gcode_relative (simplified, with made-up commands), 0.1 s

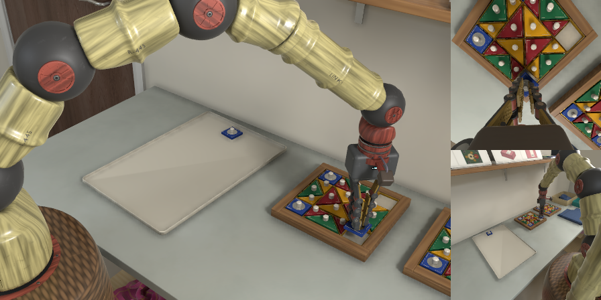R 699 -247 76, 0 0 -100, 86 -50 0, 10. Base. Camera -62 -757 832, 51 66 -56, 80 -61 1

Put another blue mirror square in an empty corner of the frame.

G91 G1 X0.1 Y0.1 Z-1.0 A0.0 B0.0 C0.0 S7.3
